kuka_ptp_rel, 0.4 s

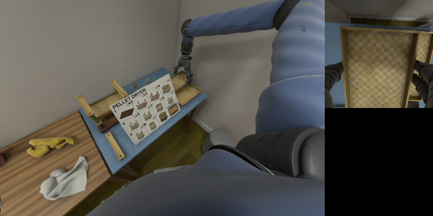R joints 109 50 -122 94 -73 11 -70, 795 -441 896, -1 -1 -100, -93 -37 2, 134, tips 0 -80 177, 15 77 179, -15 77 178. Torso joints 673. Base. Camera 128 -32 1481, 57 -20 -80, -33 -94 0

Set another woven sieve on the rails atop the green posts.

PTP_REL {A1 -0.98, A2 -8.52, A3 2.40, A4 -8.59, A5 -1.25, A6 3.99, A7 -0.13}
GRIP(119.3)
SET_base({forward 0.0, left 0.0, turn_left -0.04})
